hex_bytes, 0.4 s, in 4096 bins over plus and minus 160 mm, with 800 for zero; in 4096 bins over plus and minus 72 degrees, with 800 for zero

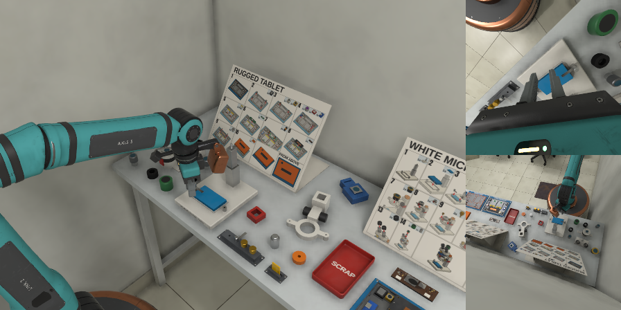R -150 835 897, 0 100 0, -31 0 95, 24. Base. Camera 934, -2 62 78, 100 3 0

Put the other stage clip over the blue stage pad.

7046238117F9802999C8A800800800
